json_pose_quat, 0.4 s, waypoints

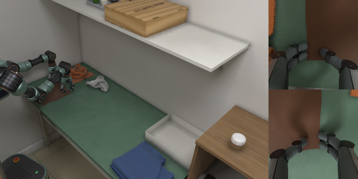R 587 -127 18, 4 6 -100, 95 -31 2, 25, tips 0 -22 145, 12 19 147, -12 21 146. L 642 55 18, 1 -5 -100, -97 25 -2, 28, tips 0 24 146, 12 -21 147, -12 -21 147. Base. Camera -623 -1386 1243, 72 39 -58, 50 -87 4
{"right": {"position": [0.587, -0.127, 0.018], "rotation": [0.013, -0.810, -0.586, -0.035], "gripper": 0.025, "thumb": [0.000, -0.022, 0.145], "index": [0.012, 0.019, 0.147], "middle": [-0.012, 0.021, 0.146]}, "left": {"position": [0.642, 0.055, 0.018], "rotation": [0.011, 0.613, -0.790, 0.024], "gripper": 0.028, "thumb": [0.000, 0.024, 0.146], "index": [0.012, -0.021, 0.147], "middle": [-0.012, -0.021, 0.147]}, "base": [0.000, 0.000, 0.000]}

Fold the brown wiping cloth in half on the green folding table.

{"right": {"position": [0.586, -0.127, 0.017], "rotation": [0.012, -0.810, -0.585, -0.036], "gripper": 0.010, "thumb": [0.000, -0.014, 0.145], "index": [0.012, 0.010, 0.147], "middle": [-0.012, 0.013, 0.146]}, "left": {"position": [0.640, 0.056, 0.017], "rotation": [0.009, 0.613, -0.790, 0.026], "gripper": 0.020, "thumb": [0.000, 0.023, 0.146], "index": [0.012, -0.013, 0.147], "middle": [-0.012, -0.013, 0.147]}}
